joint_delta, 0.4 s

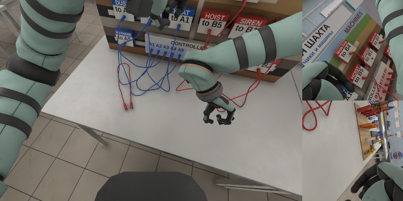R joints 116 54 -111 121 -102 121 -58, 326 -202 117, -50 4 -87, -9 -100 0, 8, tips 15 25 90, 15 54 91, 6 37 62. L joints 87 27 -25 114 -163 117 173, 469 -45 354, 23 -21 -95, -60 74 -31, 6, tips 15 -25 90, 15 -53 92, 6 -36 62. Torso joints 181. Base. Head 0 46. Camera 178 -1 503, 52 0 -85, 0 -100 0

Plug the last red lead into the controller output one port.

R500488501487503505496501t500501500i500500500m500500500 L490505508500506495493501t501500500i500500500m500500500 B513519515 E500500
